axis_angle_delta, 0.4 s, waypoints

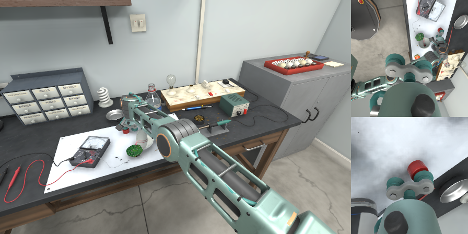R 794 -32 26, 34 12 -93, 35 90 24, 40. L 511 201 438, 13 -32 -94, 91 -33 24, 40. Camera 132 -30 550, 75 -28 -59, -35 -94 0

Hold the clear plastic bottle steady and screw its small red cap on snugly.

right position: -0.2 0.0 -0.7; rotation: -0.04 -0.98 0.17 0.1; gripper: 0.0
left position: 0.0 0.0 0.0
